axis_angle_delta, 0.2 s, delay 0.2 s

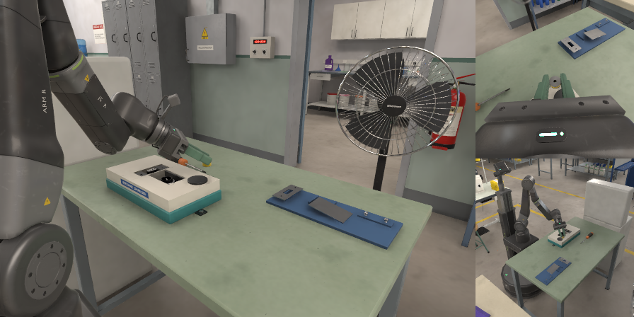R 507 100 114, 72 -41 -56, -49 -87 0, 22. Base. Camera 20 -451 371, 70 63 -33, 67 -74 1

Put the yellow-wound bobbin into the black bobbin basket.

position: -5.5 6.3 0.1; rotation: 0.02 0.02 1.00 13.3; gripper: 2.0
base: 0.0 0.0 0.0
